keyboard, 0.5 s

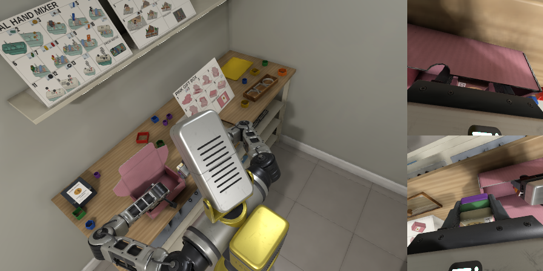R -175 996 667, -30 91 27, -66 0 -75, 56. L -343 1111 584, -30 91 27, -66 0 -75, 70. Base. Camera 1133, -7 74 67, 100 10 0

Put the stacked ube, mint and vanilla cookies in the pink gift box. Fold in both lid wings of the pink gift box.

R> x8 L> a9 r93 s5 i1 e6
